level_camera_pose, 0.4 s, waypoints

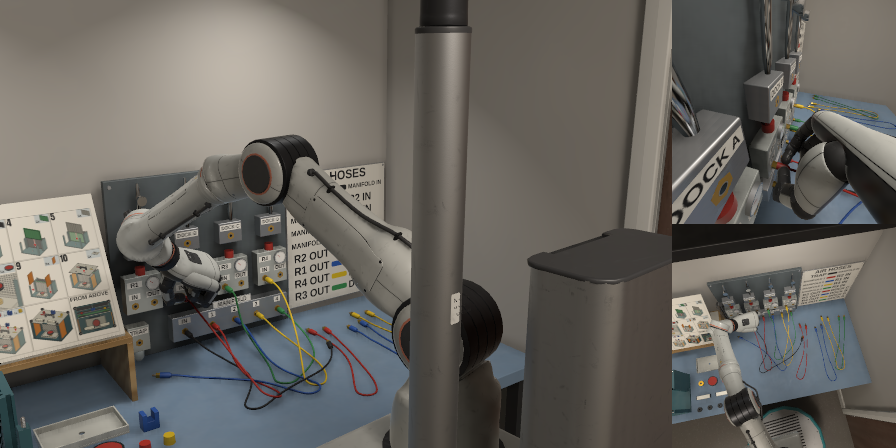R -351 557 1481, -28 86 42, 84 1 55, 0, tips 23 53 154, 26 79 157, 9 64 89, -15 61 79, -31 59 72. Base. Camera 689, 0 25 97, 100 1 0
R412639620472586542584501555000t500500500i500500500m500500500r500500500l500500500 B500500500

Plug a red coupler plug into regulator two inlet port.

Rt505519490i504482489m500499500l501499501
